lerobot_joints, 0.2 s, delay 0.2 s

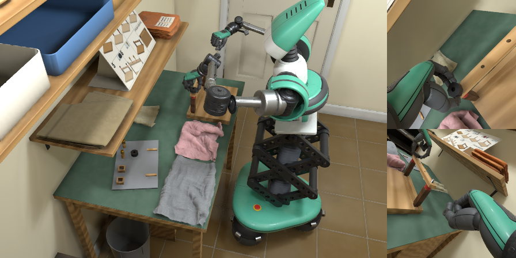R joints -5 65 27 91 128 -69 -70, 477 -417 163, 31 41 -86, 53 68 51, 0, tips 35 65 102, 20 42 64, 5 40 64, -10 38 59, -22 37 55. L joints 113 32 -99 114 63 -73 74, 503 3 179, 0 3 -100, -97 22 0, 28, tips 15 -23 125, 23 -67 125, 6 -66 125, -10 -43 56, -22 -41 51. Torso joints 198. Base. Camera 133 1469 1286, 18 -72 -67, -97 -25 0
{"right_j1.pos": -5.2, "right_j2.pos": 65.5, "right_j3.pos": 26.5, "right_j4.pos": 90.6, "right_j5.pos": 128.2, "right_j6.pos": -68.9, "right_j7.pos": -70.0, "right_grip.pos": 0, "right_thumb_x.pos": 35.0, "right_thumb_y.pos": 65.3, "right_thumb_z.pos": 102.0, "right_index_x.pos": 20.3, "right_index_y.pos": 42.2, "right_index_z.pos": 63.8, "right_middle_x.pos": 5.3, "right_middle_y.pos": 40.3, "right_middle_z.pos": 64.0, "right_ring_x.pos": -9.7, "right_ring_y.pos": 37.9, "right_ring_z.pos": 59.2, "right_little_x.pos": -21.6, "right_little_y.pos": 37.3, "right_little_z.pos": 54.9, "left_j1.pos": 113.0, "left_j2.pos": 32.3, "left_j3.pos": -98.6, "left_j4.pos": 113.6, "left_j5.pos": 63.0, "left_j6.pos": -73.0, "left_j7.pos": 74.0, "left_grip.pos": 30, "left_thumb_x.pos": 14.9, "left_thumb_y.pos": -23.3, "left_thumb_z.pos": 124.6, "left_index_x.pos": 23.3, "left_index_y.pos": -67.5, "left_index_z.pos": 125.3, "left_middle_x.pos": 6.0, "left_middle_y.pos": -66.0, "left_middle_z.pos": 125.0, "left_ring_x.pos": -9.7, "left_ring_y.pos": -42.8, "left_ring_z.pos": 55.5, "left_little_x.pos": -21.8, "left_little_y.pos": -41.4, "left_little_z.pos": 50.7, "t1.pos": 197.5, "forward.pos": 0.0, "left.pos": 0.0, "turn_left.pos": 0.0}

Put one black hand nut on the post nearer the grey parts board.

{"right_j1.pos": -5.2, "right_j2.pos": 65.5, "right_j3.pos": 26.5, "right_j4.pos": 90.6, "right_j5.pos": 128.2, "right_j6.pos": -68.8, "right_j7.pos": -70.0, "right_grip.pos": 0, "right_thumb_x.pos": 34.8, "right_thumb_y.pos": 65.5, "right_thumb_z.pos": 102.8, "right_index_x.pos": 20.3, "right_index_y.pos": 42.2, "right_index_z.pos": 63.7, "right_middle_x.pos": 5.3, "right_middle_y.pos": 40.3, "right_middle_z.pos": 63.8, "right_ring_x.pos": -9.5, "right_ring_y.pos": 37.3, "right_ring_z.pos": 59.3, "right_little_x.pos": -21.2, "right_little_y.pos": 37.1, "right_little_z.pos": 55.1, "left_j1.pos": 111.1, "left_j2.pos": 37.0, "left_j3.pos": -97.4, "left_j4.pos": 113.6, "left_j5.pos": 67.3, "left_j6.pos": -62.5, "left_j7.pos": 53.2, "left_grip.pos": 14, "left_thumb_x.pos": 15.5, "left_thumb_y.pos": -35.9, "left_thumb_z.pos": 121.8, "left_index_x.pos": 22.1, "left_index_y.pos": -58.5, "left_index_z.pos": 122.8, "left_middle_x.pos": 6.5, "left_middle_y.pos": -62.2, "left_middle_z.pos": 123.8, "left_ring_x.pos": -9.9, "left_ring_y.pos": -42.6, "left_ring_z.pos": 55.6, "left_little_x.pos": -21.5, "left_little_y.pos": -41.4, "left_little_z.pos": 50.8, "t1.pos": 197.4, "forward.pos": -0.1, "left.pos": 0.0, "turn_left.pos": 0.0}
